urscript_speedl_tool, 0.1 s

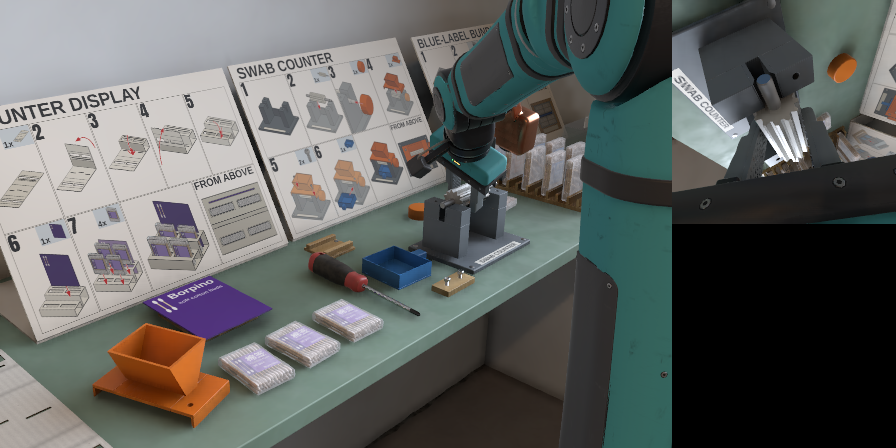R 204 413 1104, 11 83 54, -67 -34 66, 35. Camera 500, 0 39 92, 100 0 0

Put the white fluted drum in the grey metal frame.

speedl(in_tool([0.023, -0.018, 0.042, 0.00, 0.00, 0.00]), a=5)
rq_move(196)
